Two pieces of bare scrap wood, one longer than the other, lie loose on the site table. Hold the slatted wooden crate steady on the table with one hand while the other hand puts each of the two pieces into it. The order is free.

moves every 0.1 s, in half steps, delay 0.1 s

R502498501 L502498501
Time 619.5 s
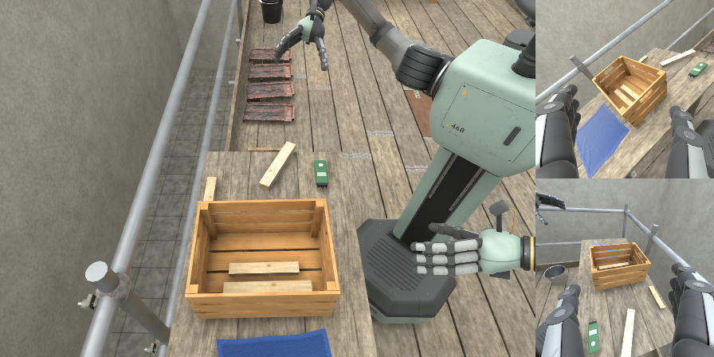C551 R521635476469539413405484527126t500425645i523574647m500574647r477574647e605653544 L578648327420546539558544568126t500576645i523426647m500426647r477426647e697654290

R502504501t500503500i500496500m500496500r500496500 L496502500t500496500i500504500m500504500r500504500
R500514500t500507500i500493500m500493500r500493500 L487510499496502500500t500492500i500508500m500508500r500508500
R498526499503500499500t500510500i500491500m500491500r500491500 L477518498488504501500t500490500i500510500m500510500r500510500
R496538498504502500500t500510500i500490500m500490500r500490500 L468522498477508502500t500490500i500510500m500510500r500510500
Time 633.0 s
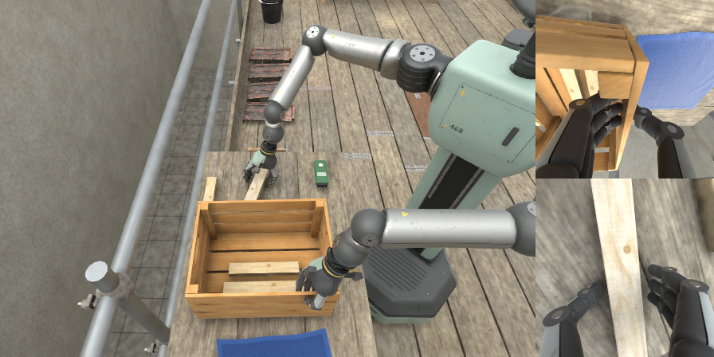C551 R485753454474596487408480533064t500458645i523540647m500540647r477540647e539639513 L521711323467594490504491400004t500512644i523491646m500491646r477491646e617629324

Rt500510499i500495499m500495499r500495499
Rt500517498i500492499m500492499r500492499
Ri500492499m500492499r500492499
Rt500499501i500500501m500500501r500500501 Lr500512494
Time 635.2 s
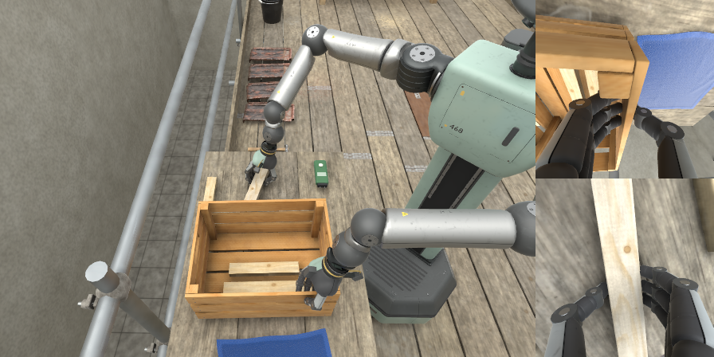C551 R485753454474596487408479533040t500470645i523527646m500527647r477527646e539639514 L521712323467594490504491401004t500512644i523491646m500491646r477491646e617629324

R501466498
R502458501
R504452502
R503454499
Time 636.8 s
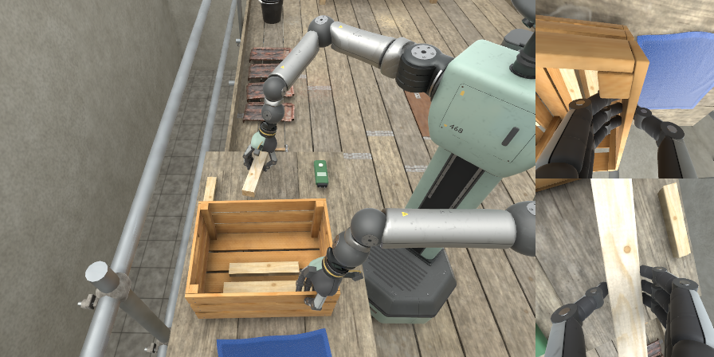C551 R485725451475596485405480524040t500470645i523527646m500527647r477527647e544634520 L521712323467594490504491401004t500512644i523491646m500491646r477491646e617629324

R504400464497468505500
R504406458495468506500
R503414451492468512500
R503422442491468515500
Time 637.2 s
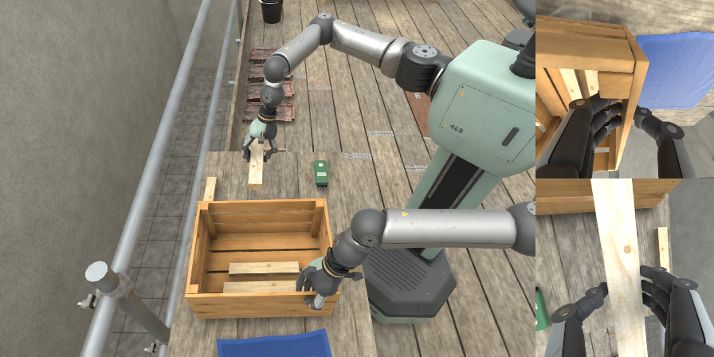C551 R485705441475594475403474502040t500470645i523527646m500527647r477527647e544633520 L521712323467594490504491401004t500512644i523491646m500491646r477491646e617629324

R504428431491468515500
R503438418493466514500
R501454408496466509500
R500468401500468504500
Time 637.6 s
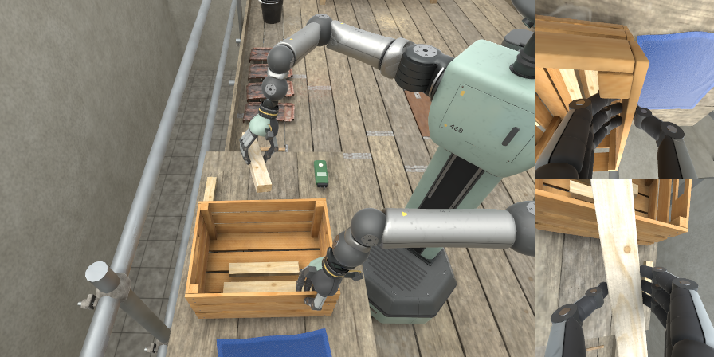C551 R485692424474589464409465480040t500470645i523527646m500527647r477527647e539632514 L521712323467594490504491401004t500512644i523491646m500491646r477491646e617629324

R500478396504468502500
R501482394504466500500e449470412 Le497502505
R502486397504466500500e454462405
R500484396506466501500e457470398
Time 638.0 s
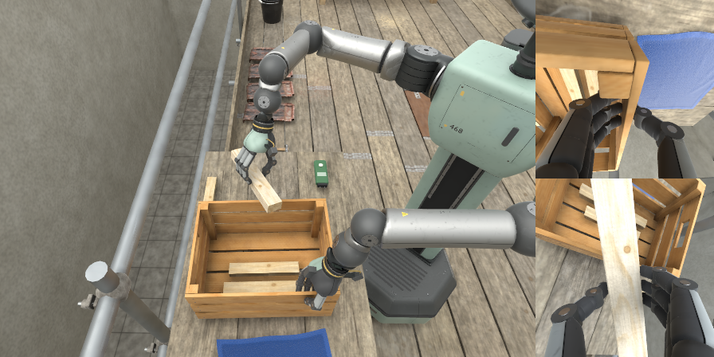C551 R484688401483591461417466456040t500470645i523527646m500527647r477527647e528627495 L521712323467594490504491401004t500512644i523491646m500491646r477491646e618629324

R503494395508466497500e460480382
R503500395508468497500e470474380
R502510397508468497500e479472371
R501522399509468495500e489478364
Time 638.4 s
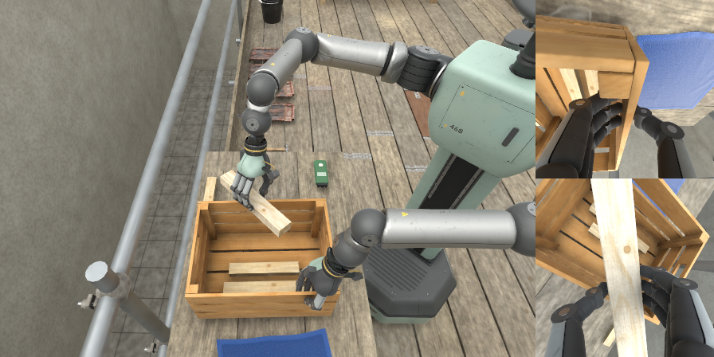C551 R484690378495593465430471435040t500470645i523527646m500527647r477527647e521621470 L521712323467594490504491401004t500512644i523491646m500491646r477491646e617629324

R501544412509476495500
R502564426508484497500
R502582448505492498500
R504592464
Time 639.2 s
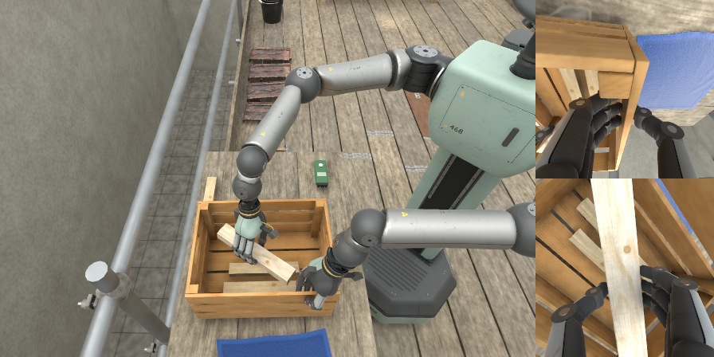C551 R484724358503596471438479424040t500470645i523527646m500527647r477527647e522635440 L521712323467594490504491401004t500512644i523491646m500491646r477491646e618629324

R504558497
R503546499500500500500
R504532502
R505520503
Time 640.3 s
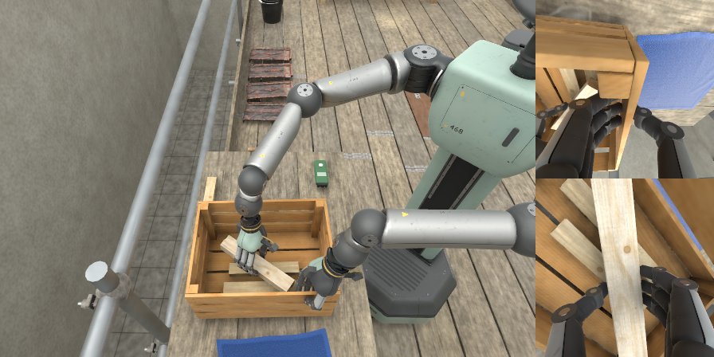C551 R484737358503596471438479424040t500470645i523527646m500527647r477527647e523642437 L521712323467594490504491401004t500512644i523491646m500491646r477491646e617629324

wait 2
R505508503
R505522503
R504528502
R504524502
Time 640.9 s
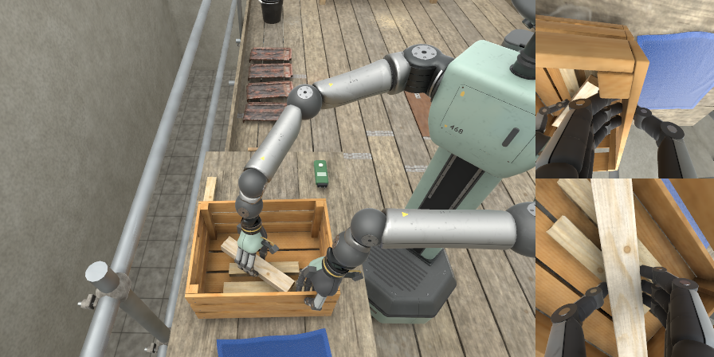C551 R484741358503596471438479424040t500470645i523527646m500527647r477527647e524645437 L521712323467594490504491401004t500512644i523491646m500491646r477491646e617629324

R504518502
R504510500500500500500t500519494i500490498m500490497r500490497
R504504500t500507498i500497499m500496499r500496499
Rt500499500i500501500m500501500r500501500
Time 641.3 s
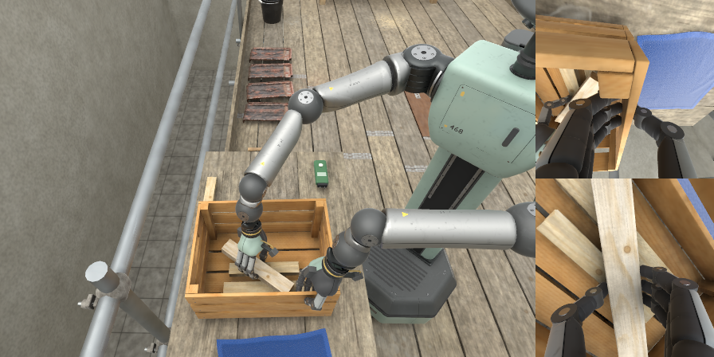C551 R484744358503596471438479424041t500469645i523528647m500528647r477528647e525647435 L521712323467594490504491401004t500512644i523491646m500491646r477491646e617629324

hold
Rt500499500r500501500
Ri500501500m500501500
Rt500497500i500503500m500503500r500503500
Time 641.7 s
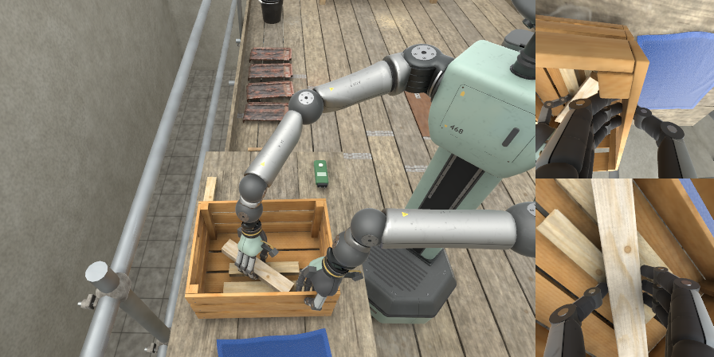C551 R484745358503596471438479424045t500467645i523530647m500530647r477530647e525647435 L521712323467594490504491401004t500512644i523491646m500491646r477491646e617629324

Rt500494500i500507500m500507500r500507500 Li500512495m500512495r500511495
Rt500494500i500506500r500506500
Rt500497500i500503500m500504500
Ri500501500m500501500r500501500
hold
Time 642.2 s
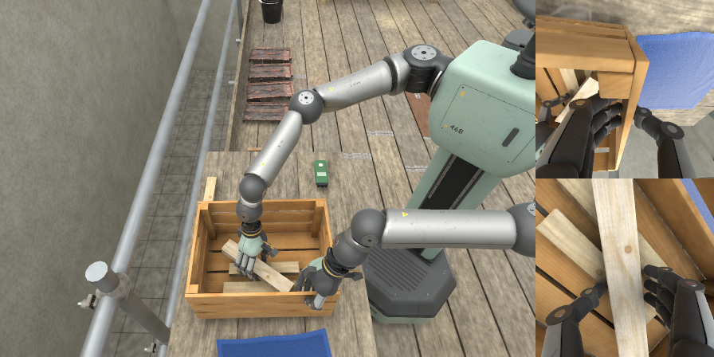C551 R484745358503596471438479424055t500463645i523535647m500536647r477535647e525647435 L521712323467594490504491401004t500512644i523491646m500491646r477491646e617629324

hold
R504482502
R503464504
R499446506499500502500
R495430511t500498500i500502500m500502500r500502500
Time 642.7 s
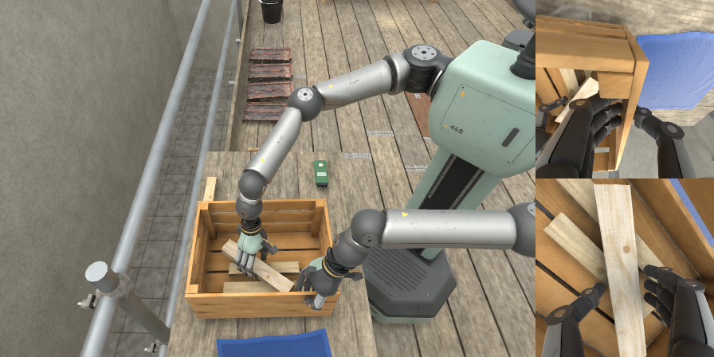C551 R484738359503596471438479424055t500463645i523535647m500536647r477535647e523644438 L521712323467594490504491400004t500512644i523491646m500491646r477491646e617629324

R490418522499504502500t500495500i500506500m500505500r500505500e492454527
R484408530499508502500t500493500i500507500m500507500r500507500
R478404538500514500500i500506500r500506500
R475408544503520499500
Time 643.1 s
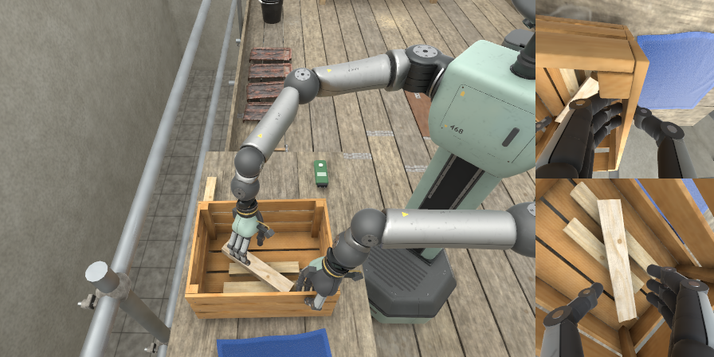C551 R480720365500595470434477428066t500457645i523541647m500541647r477541647e521633447 L521712323467594490505491401004t500512644i523491646m500491646r477491646e617629324

R473414549504524497500
R470418554503524495500
R464426563503526495500m500501500e501462521
R461434568502526496500e502458523
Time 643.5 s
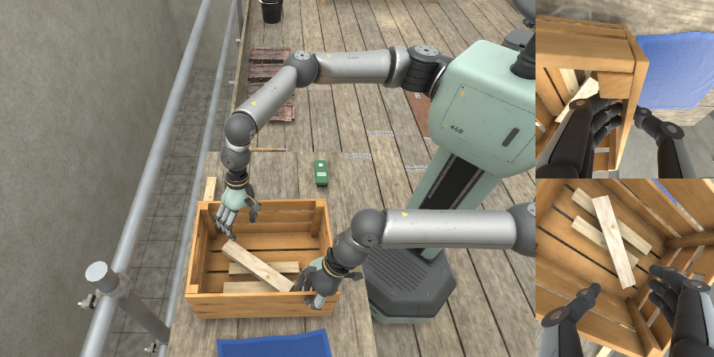C551 R472702376497596472421481442069t500456645i523543647m500542647r477543647e521625455 L521712323467594490504491401004t500512644i523491646m500491646r477491646e617629324

R461450574502524496500e504460529
R456464583501524498500e504468533
R457486588500524500500
R457508588499524502500
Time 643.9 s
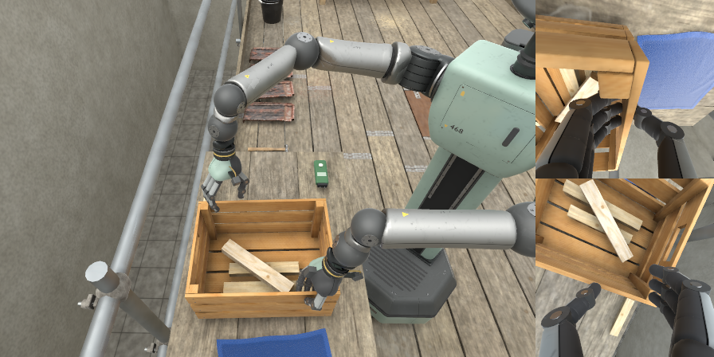C551 R462695394494596473412482457069t500456645i523543647m500543647r477543647e521619464 L521712323467594490504491401004t500512644i523491646m500491646r477491646e617629324

R457528586499524502500
R460540581499524502500
R462552575498524504500
R466558572497526505500
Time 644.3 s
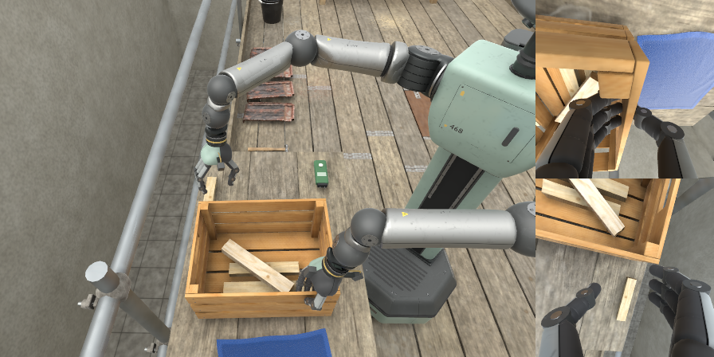C551 R452703412487596473406480474069t500456645i523543647m500543647r477543647e522625474 L521712323467594490504491401004t500512644i523491646m500491646r477491646e618629324

R465564570497526505500
R466568563496524503500
R467574562496524498500
R469574556497524496500e496532480
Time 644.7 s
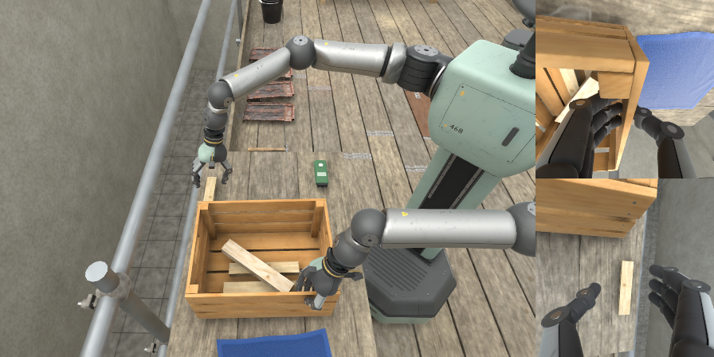C551 R444719426482595474403479492069t500456645i523543647m500543647r477543647e522633479 L521712323467594490505491401004t500512644i523491646m500491646r477491646e618629324

R473574549499522493500
R477572540500516491500
R484566530499510493500
R491556520499506497500
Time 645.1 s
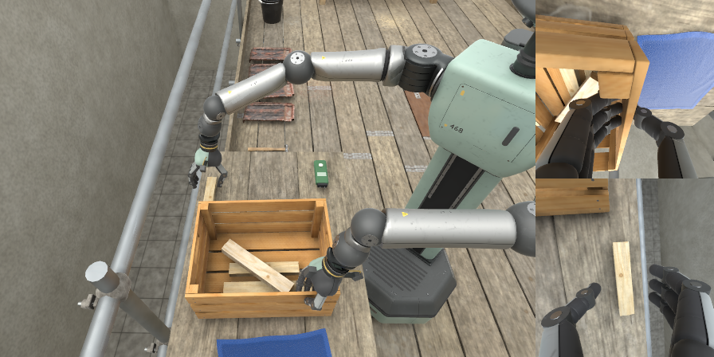C551 R438735436484596476401485505069t500456645i523543647m500543647r477543647e521641469 L521712323467594490504491401004t500512644i523491646m500491646r477491646e618629324

R498540510
R503526504500500500500
R506512501
R504502500
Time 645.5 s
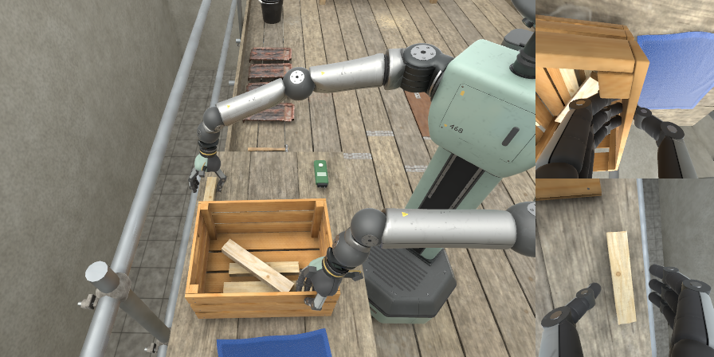C551 R437742437485596475401486505069t500456645i523543647m500543647r477543647e521647462 L521712323467594490504491401004t500512644i523491646m500491646r477491646e618629324

R506498501
hold
hold
hold
hold
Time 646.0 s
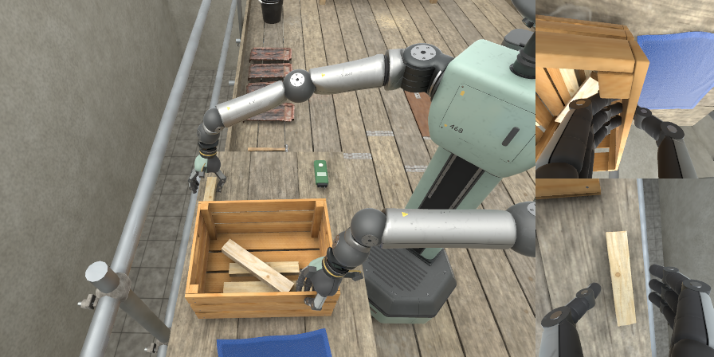C551 R436742437485596475401485505069t500456645i523543647m500543647r477543647e521648461 L521712323467594490504491401004t500512644i523491646m500491646r477491646e618629324

hold
R511494501
hold
hold
R507496499
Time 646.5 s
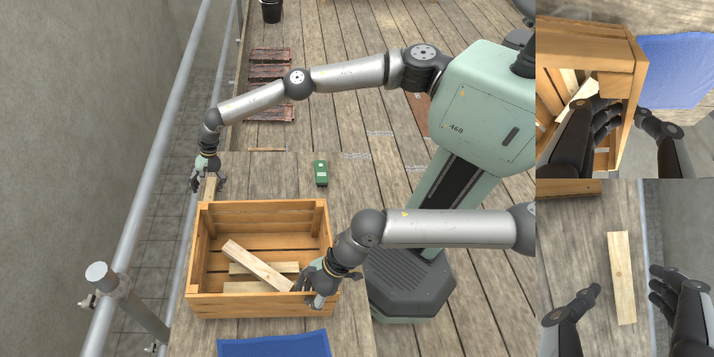C551 R437742437485596476401485505069t500456645i523543647m500543647r477543647e521647463 L521712323467594490505491401004t500512644i523491646m500491646r477491646e618629324

hold
R507498499i500499500m500499500r500499500
R506506501
R508518502t500502500e502520481
R508530502e506530474
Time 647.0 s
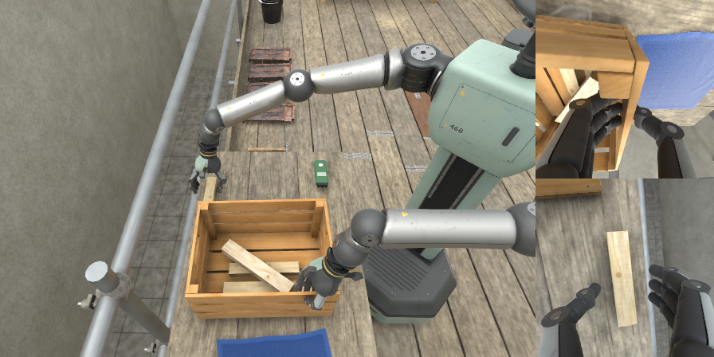C551 R437744437485596476401486505069t500456645i523542647m500542647r477542647e521649462 L521712323467594490504491401004t500512644i523491646m500491646r477491646e618629324

R506536501t500507500i500497500m500497500r500497500e509542462
R504534500t500502500e512546459
R506526501t500505500i500495500m500495500r500495500
R506518501t500505500i500495500m500495500r500495500
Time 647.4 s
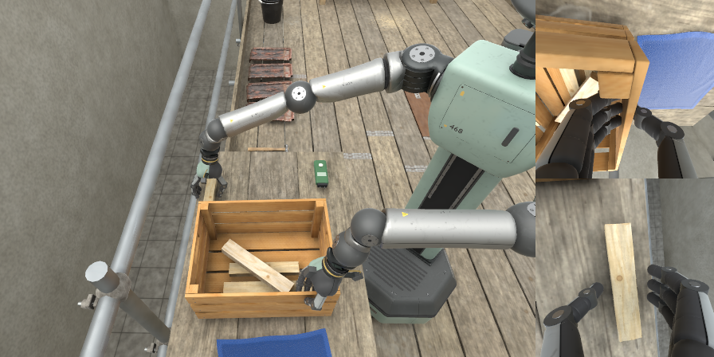C551 R437752437485596475401486505062t500460645i523539647m500539647r477539647e523656456 L521712323467594490504491400004t500512644i523491646m500491646r477491646e618629324

R508512502i500495500m500495500r500495500
R509504500t500505500i500498500m500498500r500498500
Rt500510498i500495499m500495499r500495499
Rt500514498i500493499m500493499r500493499
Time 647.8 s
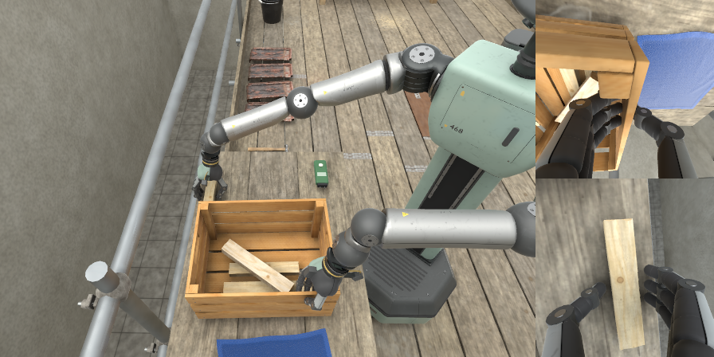C551 R437754437485596475401486505052t500465644i523535647m500535647r477535647e524658454 L521712323467594490504491401004t500512644i523491646m500491646r477491646e617629324

R506498501t500499500i500499500m500499500r500499500
Rt500497501i500500501m500500501r500500501
R506498501i500500501m500500501r500500501
Rt500499501i500499500
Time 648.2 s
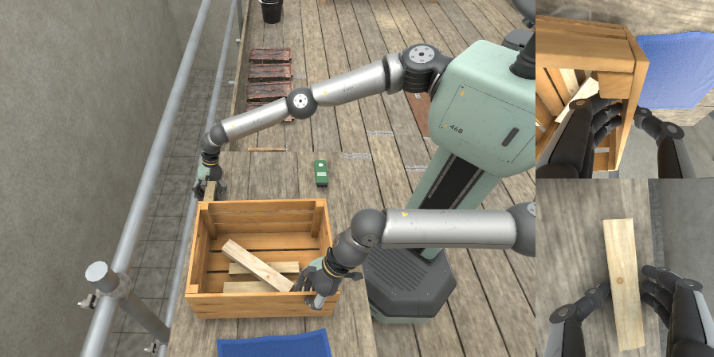C551 R437754437485596475401485505045t500469644i523532647m500532647r477532647e524659454 L521712323467594490504491401004t500512644i523491646m500491646r477491646e618629324

Rt500503501i500495500m500495500r500495500
R508500502502502501500t500503501i500495500m500494500r500494500
Rt500503501i500495500m500494500r500494500
Rt500504501i500495500m500494500r500494500
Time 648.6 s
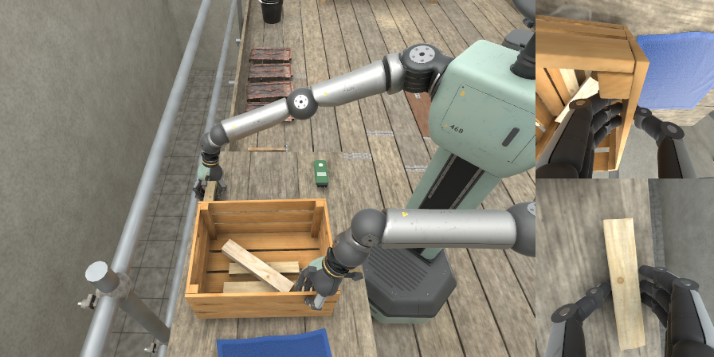C551 R437754437485596476401486506038t500471645i523528647m500527647r477527647e524659454 L521712323467594490504491401004t500512644i523491646m500491646r477491646e617629324

Rt500505500i500495500m500494500r500494500
Rt500501500i500495500m500494500r500494500
Ri500499499m500498499r500498499
Rt500510497i500496499m500495498r500495498
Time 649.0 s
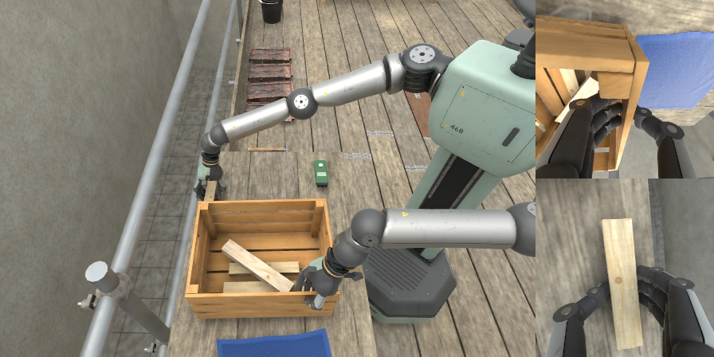C551 R437754437485596476401486506035t500471645i523524647m500523647r477523647e524658454 L521712323467594490504491401004t500512644i523491646m500491646r477491646e617629324

Rt500520494i500492498m500491497r500491497
Rt500527490i500488497m500487496r500487496
R504494500499500502500
R504486500i500488496m500487496
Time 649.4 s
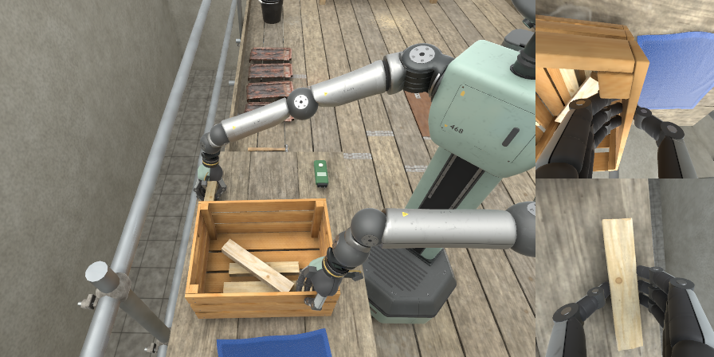C551 R437754437485596476401486506032t500473644i523524646m500523647r477523647e524658454 L521712323467594490504491401004t500512644i523491646m500491646r477491646e617629324

R506474501t500523492i500489496r500488496
R509462500t500517495i500492498m500490498r500491498
R507452499m500491497r500491497
R508450502t500520494i500491498m500489497r500489497
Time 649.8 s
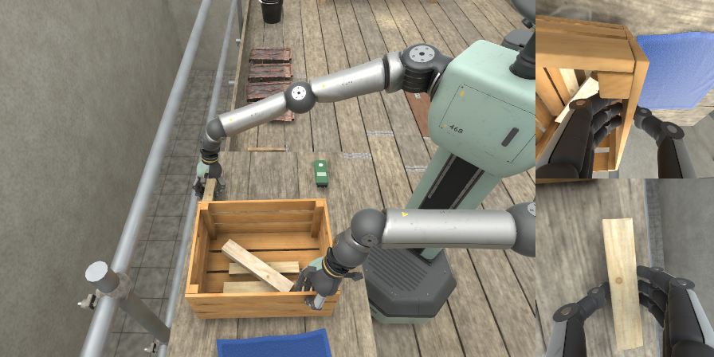C551 R437748437484596476401485506033t500473645i523524646m500523647r477523647e522652458 L521712323467594490504491401004t500512644i523491646m500491646r477491646e618629324

R509454500t500522492i500489497m500488496r500488496
R509464500t500525491i500488496m500487496r500487496
R509478500500498500500
hold
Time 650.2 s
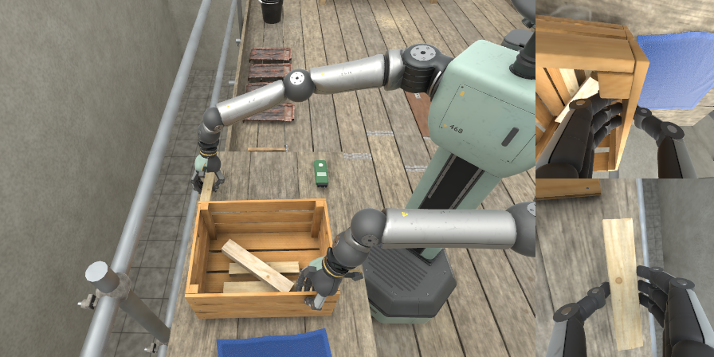C551 R437741437484596476401485506032t500473645i523523646m500523647r477523647e521647462 L521712323467594490505491401004t500512644i523491646m500491646r477491646e618629324

hold
hold
R509480500
R509462500
R514440498500496504500
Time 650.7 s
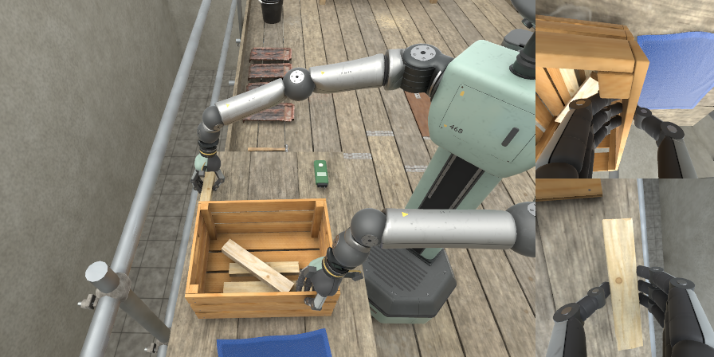C551 R437739437485596476401485505032t500473645i523523646m500523647r477523647e521645465 L521712323467594490504491400004t500512644i523491646m500491646r477491646e618629324

R520424496499492506500
R526408492500486509500
R529398485499480511500
R533394478501478507500
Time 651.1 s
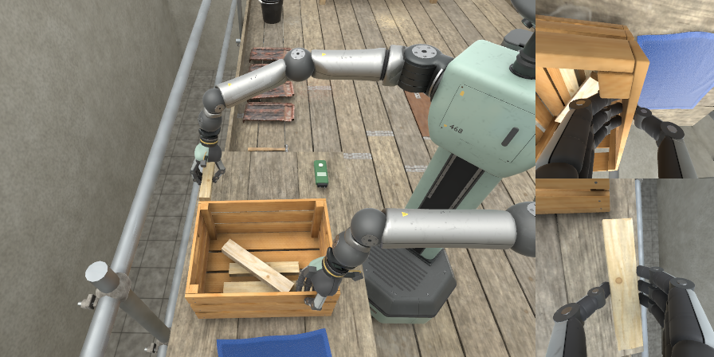C551 R440722435481595475402480498032t500473645i523523646m500523647r477523647e523635482 L521712323467594490505491401004t500512644i523491646m500491646r477491646e618629324

R536398470501480503500e504458511
R540404457501480498500e499458488
R542410449501478494500e494458466
R543426432501478494500e491458449
